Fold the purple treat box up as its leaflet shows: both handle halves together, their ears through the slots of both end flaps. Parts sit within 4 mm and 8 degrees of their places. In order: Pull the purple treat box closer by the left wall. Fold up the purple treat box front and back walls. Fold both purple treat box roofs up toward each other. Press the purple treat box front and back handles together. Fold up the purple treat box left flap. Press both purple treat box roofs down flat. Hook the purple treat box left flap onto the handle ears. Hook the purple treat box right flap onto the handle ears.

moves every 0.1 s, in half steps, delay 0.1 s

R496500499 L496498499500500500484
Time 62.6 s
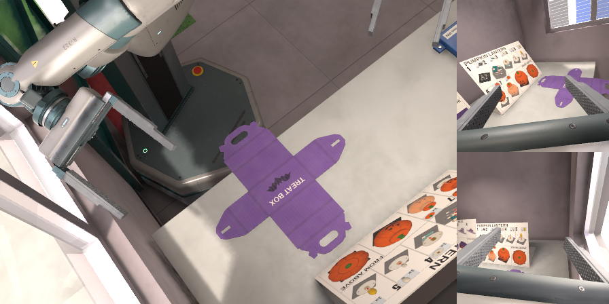C566 R439685317577529443436531430128e457649398 L561742415466517407407507535128e533778526

R510504500500494500500 L491500494502502498500
R533508499498486502500 L480504485504504499500
R565516500495476505500 L466510470507508495500
R593526503491466507500 L454516458509512493500
R610536507491458509500e534536505 L447520451511514494500
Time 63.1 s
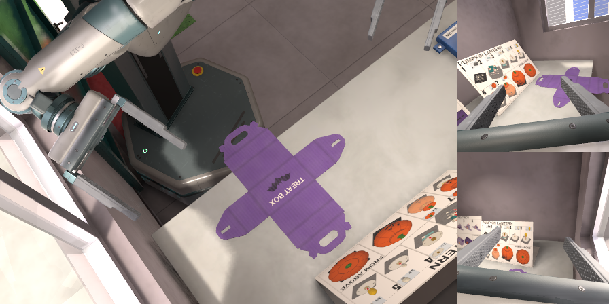C566 R449688318582530451444527422128e460653398 L556743411463521409408507539112e533778523

R615546512489454506500e526528504 L443524448513514494500
R611552518491452507500e515518504 L441526448513514492500
R606560521489452506500e503504505 L441528450513514492500
R601568524489454508500e487486504 L443532450513516492500
R595576527489454508500e477474494 L443534450513516492500
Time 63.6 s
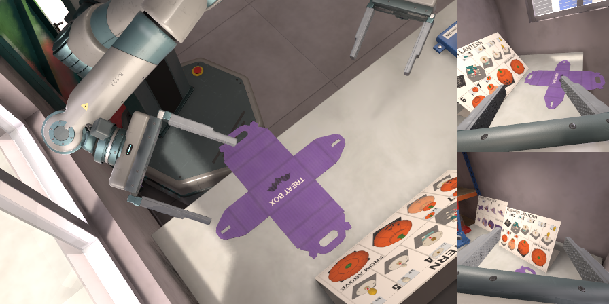C566 R473699321592532479472518406128e461654397 L545749401455531416413508549112e534776514

R586584532491454509500e471472481 L445534453513516492500
R578590535491454509500e467476466 L445538453511514492500
R571596538491452509500e465478454 L447540453513514492500
R562602540488452510500e473490443 L449542453513514492500
R554606541489452508500e497518441 L450542456513514492500
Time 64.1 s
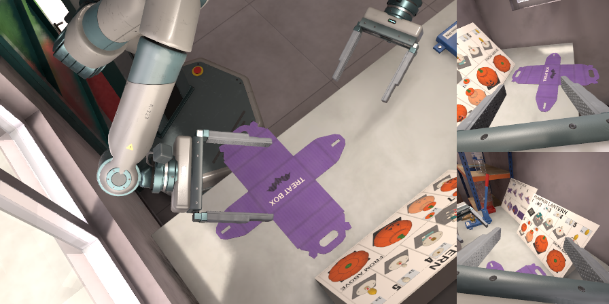C566 R490718328592537508505510401128e454649390 L534757391448541425420507559112e534774504

R544610543489454508500e527548446 L450546458513514494500
R535616544489454508500e546572453 L450548460513516494500
R529616545488454510500e551580458 L454550460511516492500
R519620544490454511500 L454552460511514492500
R511620542491454509500 L453554462513514492500
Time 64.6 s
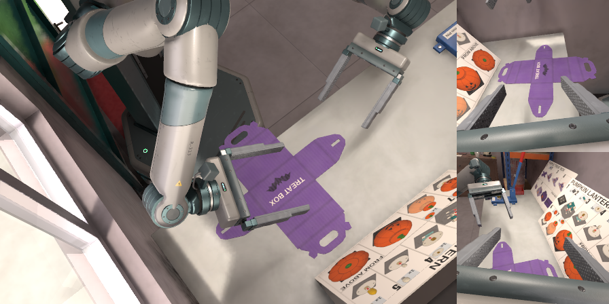C566 R499742338582545535537503407128e461661379 L525768382443550435427505568112e533774494

R506622541491454509500 L455556462513514492500
R502622541491454509500 L457558465513514492500
R496622540489454508500 L459560467513516492500
R489622541489454508500 L462562470513514492500
R484612536491458509500 L468558475511514492500
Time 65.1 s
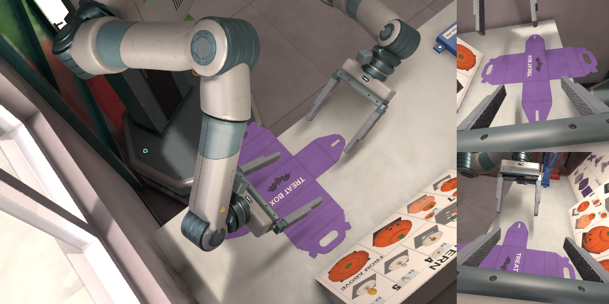C566 R499768346563553556566500425128e470680374 L516780374439559447435502576112e530773484

R483594528493464507500 L473550479509510493500
R487564518495476505500 L484534487507508495500
R491534509 L489518494
hold
R496502501498498500500
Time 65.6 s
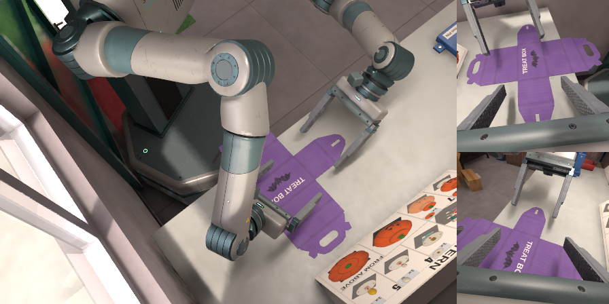C566 R497782350551557564578501437128e474691373 L513787372438563453440500580112e528773479

L498500500
hold
L498504500500500500496
L496520499
R498500500 L494538499500500500492
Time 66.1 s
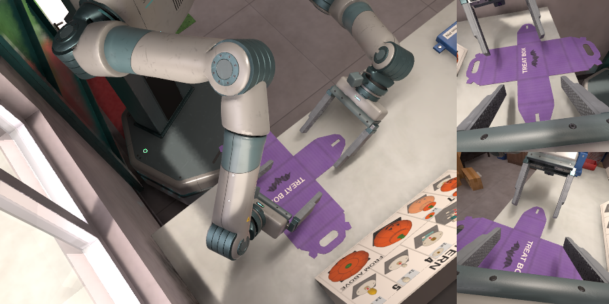C566 R497782350551557564578500438128e474691373 L513788372438563453440500580112e528773479

R500500500 L492548497
R502500502 L491544494
L491534494
R500500502 L492524497
R500500502 L496514497
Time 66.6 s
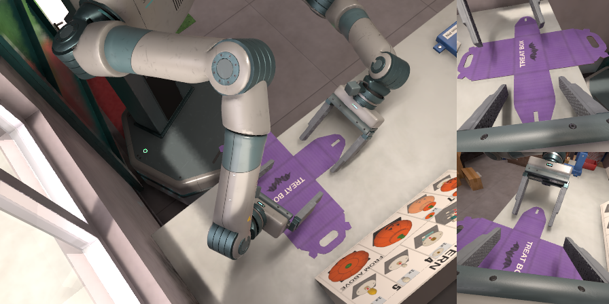C566 R498782351551558564578500438128e475691374 L512797371438563453440500580104e525777480

hold
L498504500500500500477
hold
hold
hold
L496504499500498498497
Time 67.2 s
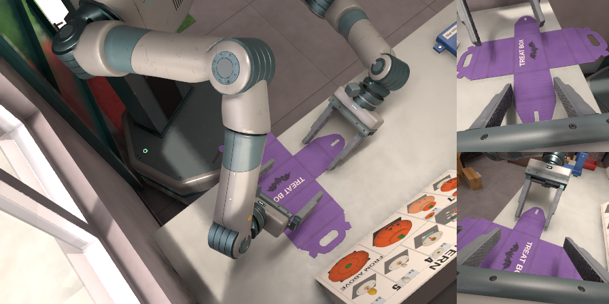C566 R498782351551558564578500438128e475691374 L512797371438562453440500580083e525777480

L498498500
L503488507
R498498500 L522468526500494498500
R498498500 L541448549500488498500
L554438565500482500500
L558440570500482500500
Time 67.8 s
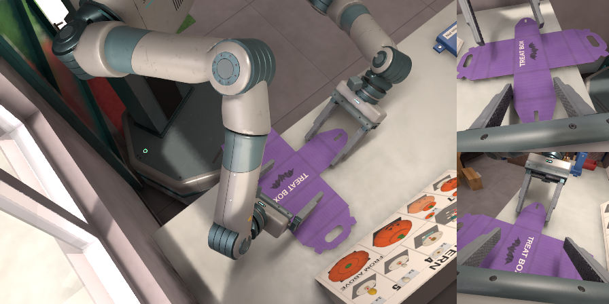C566 R498782351551557564578500438128e475691374 L515794374440563451437500578083e527777484

L558444568500482500500
R498504500 L558446566500482500500
R500514502 L558446566500482500500
R503530509 L555446563500484500500
R508548513 L546454554500486500500
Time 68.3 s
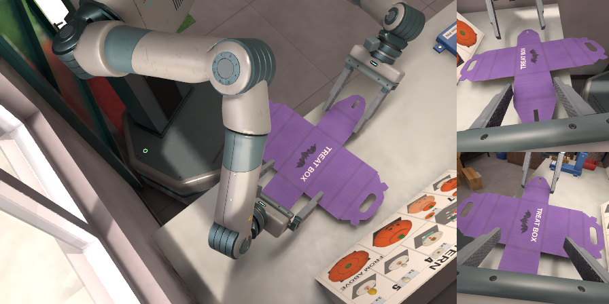C566 R499783351551557564578500438128e475692374 L529781390448563442426501567083e534773501

R511560518 L536464542500488502500
R512558516 L520480526
R508546511
R503528507
Re501510496 L496498499
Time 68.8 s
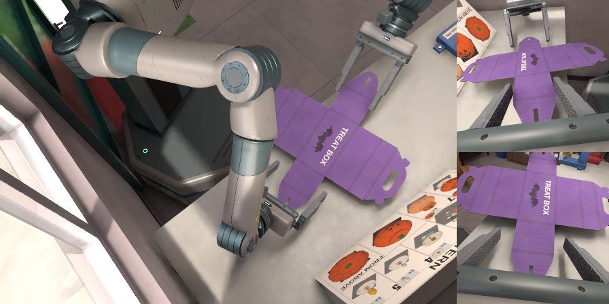C566 R501793354551557564579500438128e477699374 L536775397452563439422500562083e536772507

hold
hold
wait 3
R496500499 L496498499
R494500499 L494498499
hold
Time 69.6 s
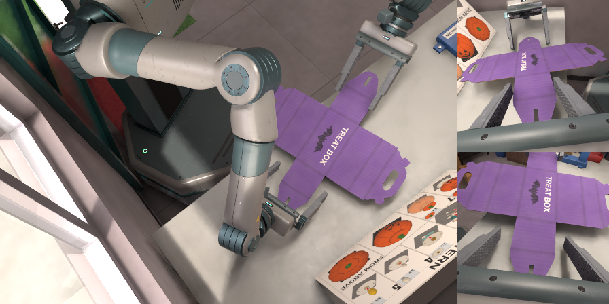C566 R501795354551558564578500438128e477699373 L535775397451563439422500562083e536772507

hold
hold
R500500502
R510504512
R520508526
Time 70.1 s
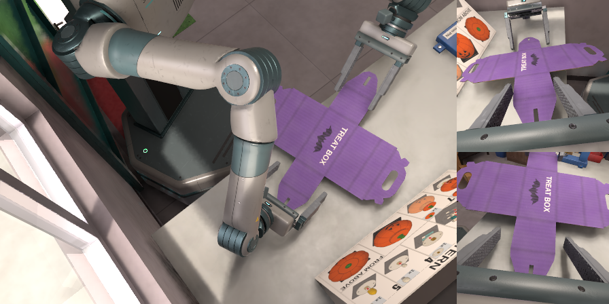C566 R501795355551558564578500438128e477699374 L535775397451563439422500562083e536772507

R527510535 L498506500
R527508537 L498516500
R524504530 L500536502
R517500523 L499552504
L501566504
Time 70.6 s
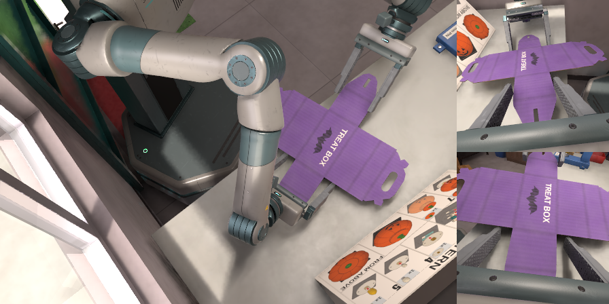C566 R507797361551558564578500438128e480700380 L536780398451563439422500562083e535774508

R503498507 L501570504
L500568502
L500560502
L500544502500498498500
L498530502500498498521
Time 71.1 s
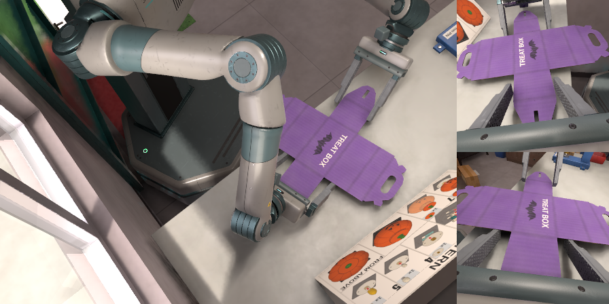C566 R508797362551558564578500438128e480699381 L536793398451563439422500562083e532780510

L498516502
hold
R498500500
L498496500
L495480495500500502500
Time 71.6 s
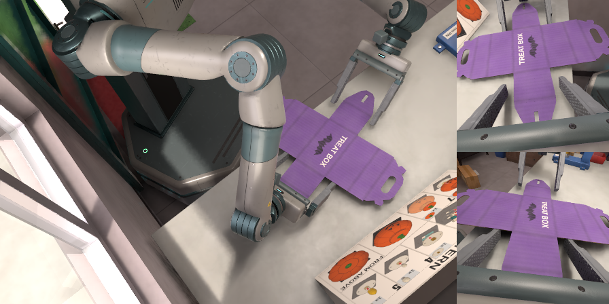C566 R508797362551558564578500438128e480699381 L536795399452563439421500562104e531781511

L488464488498500502460
L471456467498500502460
L452458444498500502460
L437472423500500500462
L431486414500500500500
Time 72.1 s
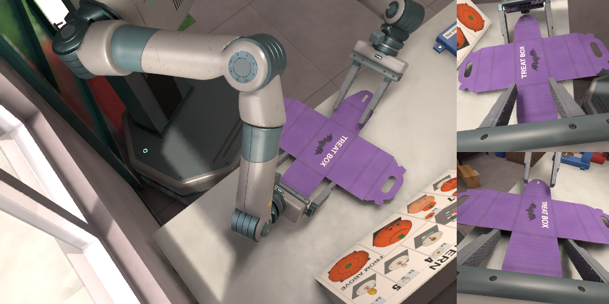C566 R508797362551558564578500438128e480699381 L530788391451562438421500562064e531780504

L430500416
L439510425e483504443
L454520446
L471528465
L484530483
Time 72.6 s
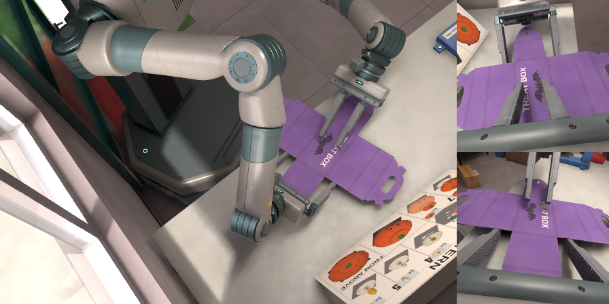C566 R508797362551558564578500438128e480699381 L519791377451562438421500562036e528781493

L491528492
L496526499
L496524499
L498528500
R498496500 L498530500
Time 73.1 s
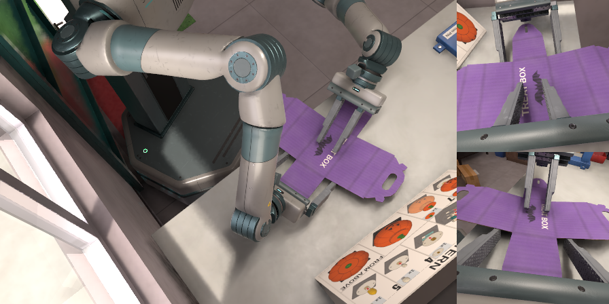C566 R508797362551558564578500438128e480700381 L518794376451561437421500562036e527783493

R498490500 L498532500
R500484500 L498534500
R502478502
R502472502502498498496
R502466502
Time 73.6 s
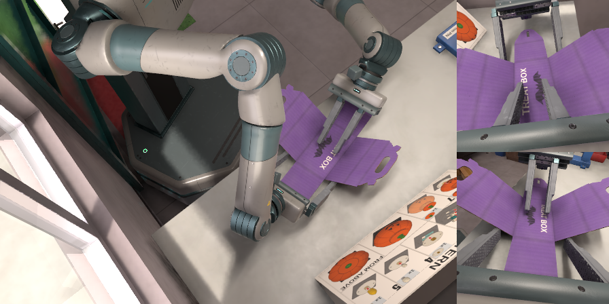C566 R507796362550558564578500438128e480699381 L519796376451560437421500562036e526784494

R502464502502500498490
R502464502502500498488
R501466504500500498485
R501468504
R503468507500500498490
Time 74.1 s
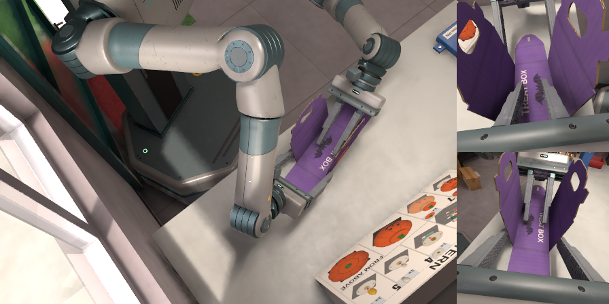C566 R508789363550558564579500438100e479694384 L518797376451560437421500562036e526784494

R505468507502500498490
R507466509
R508464511500500500500
R510460516
R513458520
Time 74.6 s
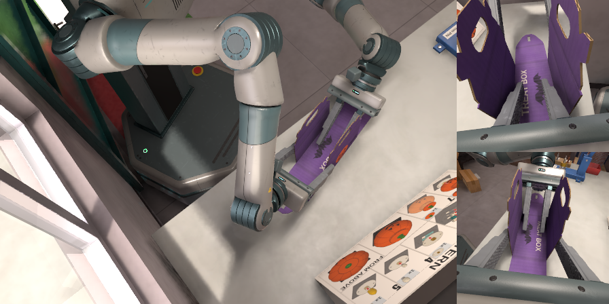C566 R510781365551558564579500438090e479689388 L518797375451560437421500562036e526784494

R517456523
R519458523
R517462523 L498514502
R513470518e497482520 L497508504505500497500
R508478513e496486510 L501500506507500495504
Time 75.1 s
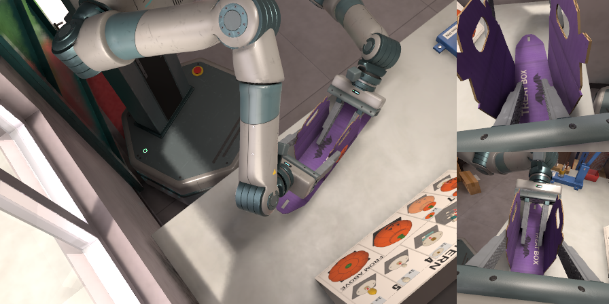C566 R514773370551558564579500438090e478683395 L518797376451560437421500562036e526784494

L510496516
R500494502 L520492527505500497508
L525492536
L525494536
L518498527
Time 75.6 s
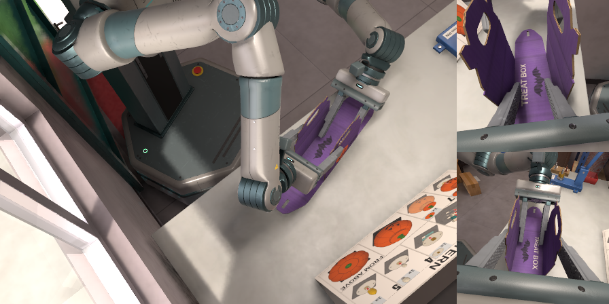C566 R515772371551558564579500438090e478681395 L522796381452563439421500562048e528783497

hold
hold
R498500500500500500490
R498498500500500500490
R498498500500500500492
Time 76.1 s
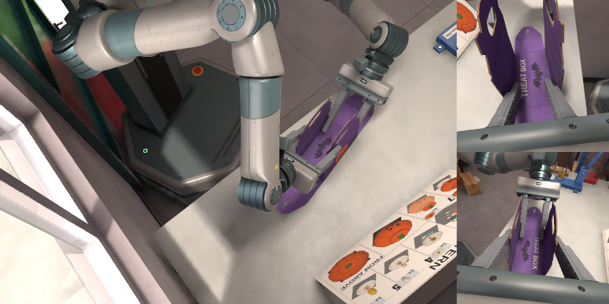C566 R515772371550558564579500438080e478681395 L524796383452563439421500562048e528782499

hold
R496498499
hold
R496498499500500500490
R496500499
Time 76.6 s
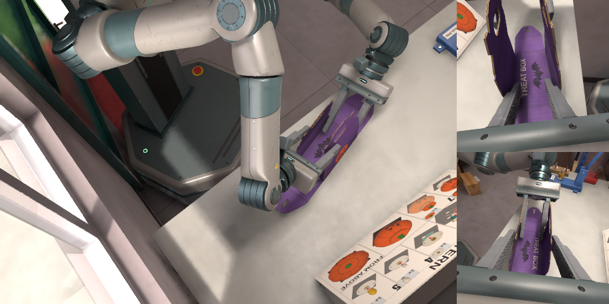C566 R515772371550558564579500438064e478681395 L524796383452563439421500562047e528782499

R496502499500500500490
R496504499500500500490
R496506499500500498490
R496510499500500500490
R498512500500500500490
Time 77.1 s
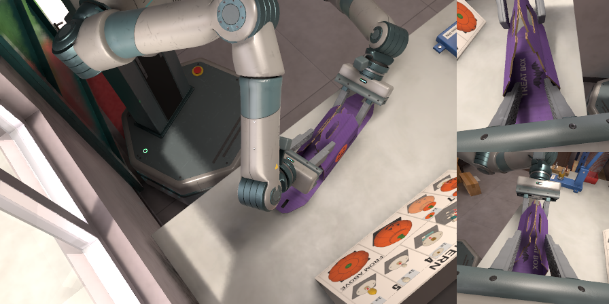C566 R514772371551557564579500438047e478681395 L524796383452563439421500562046e528782499

R498516500500500500490
R498518500500500500490
R498524500500500500490
R498526500500500500490
R498530500500500500490
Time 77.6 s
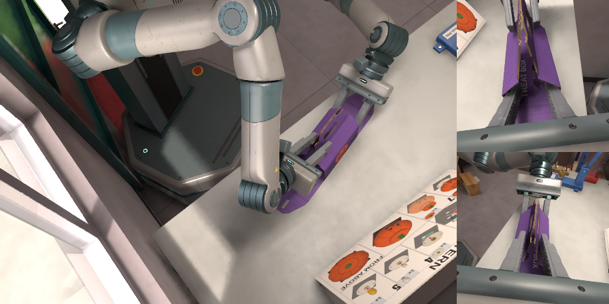C566 R514775371551557565579500438022e478684394 L524796383452563439421500562047e528782499

R498528500500500502490 L496500499500500500490
R498528502500500502479 L496500499500500500469
R498526502 L498500500
hold
hold
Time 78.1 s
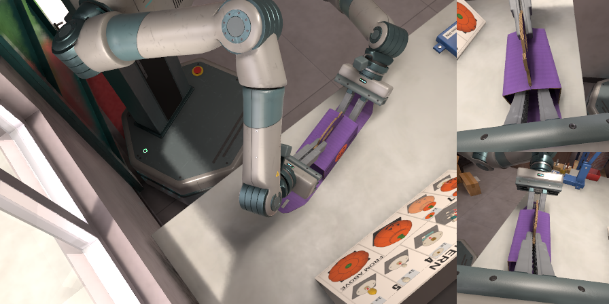C566 R514779371551557565579500438003e479686392 L524796383452563439421500562017e528783499

hold
hold
R498508500498500502504 L513496518
L530496539
L552496567
L565498585
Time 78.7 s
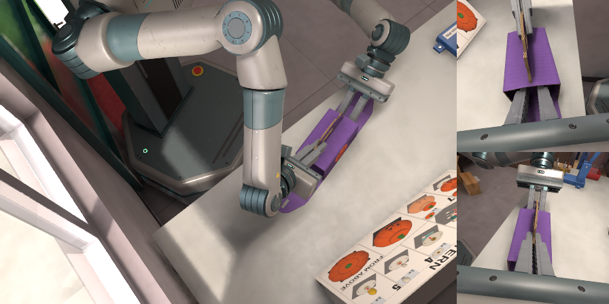C566 R514780371551557565579500438003e479687392 L526796385452563439421500562017e529782501

R498506502 L575498599
L579498602
R498496502 L579498604
R498486502 L577500601
R498468500 L567500590
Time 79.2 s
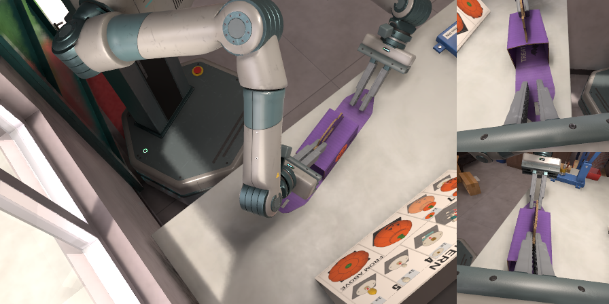C566 R514779371551557565579500438003e479686393 L543796407452563439421500562017e533779518

R498454500 L551500571
R496446499 L532500544
R496444499e483458505 L513504520
R496450499e479456495
R496460499e478460488
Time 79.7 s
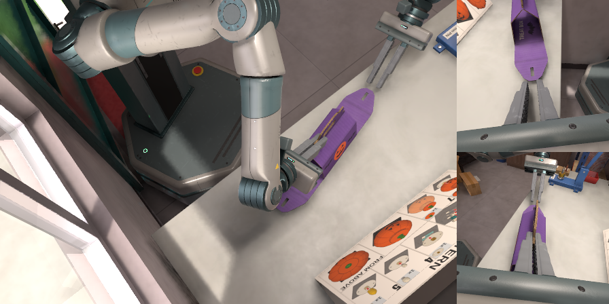C566 R515770371550558564579500438003e476678395 L552796419452563439421500562017e533778524

hold
R498488500
hold
hold
hold
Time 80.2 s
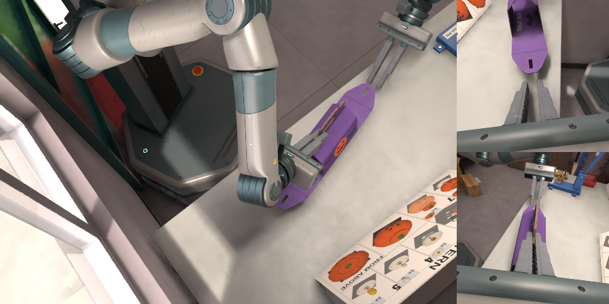C566 R515766371550558564579500438003e474674394 L552796419452563439421500562017e533778524

L489500490500500498500
R496502499 L483502481503500496500
R496516499 L477502476
R496536499 L479500478
R498556500
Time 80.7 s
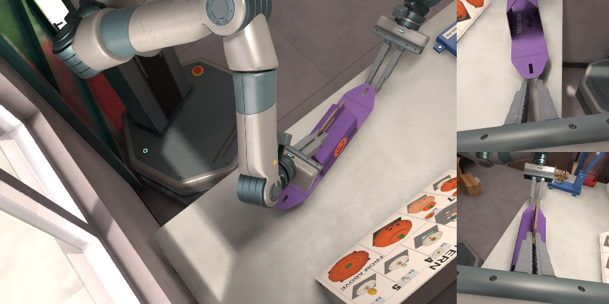C566 R514768371550558564579500438003e475676394 L549797416453564440421500562017e533778522

R498566500 L493498493
R498562502
R496550499 L496496497
R496538499 L495482495
R496526499 L491466492
